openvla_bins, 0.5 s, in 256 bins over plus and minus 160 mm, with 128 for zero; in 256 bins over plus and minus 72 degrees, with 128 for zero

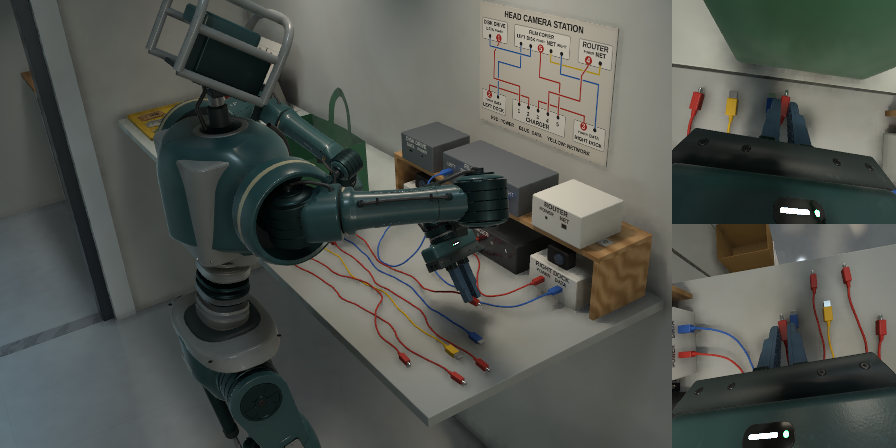R 272 142 1495, 40 91 -4, -81 34 -49, 11. L -8 -41 1961, -16 49 86, 91 -26 32, 11. Base. Camera 933, -9 -88 -46

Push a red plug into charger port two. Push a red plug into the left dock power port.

81 52 164 125 91 109 0 134 90 87 131 164 148 0 128 128 128
